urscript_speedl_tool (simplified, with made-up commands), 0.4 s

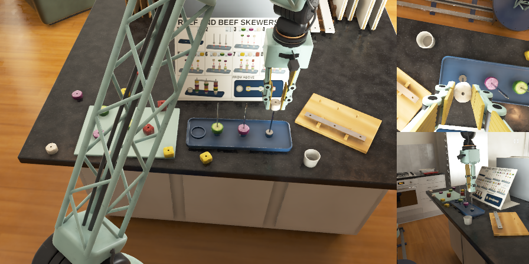R 237 840 843, 0 100 0, -100 0 5, 34. Camera 1018, -1 76 65, 100 1 0

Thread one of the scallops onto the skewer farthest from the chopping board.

speedl(in_tool([-0.001, 0.000, 0.180, 0.00, 0.00, 0.00]), a=5)
rq_move(210)
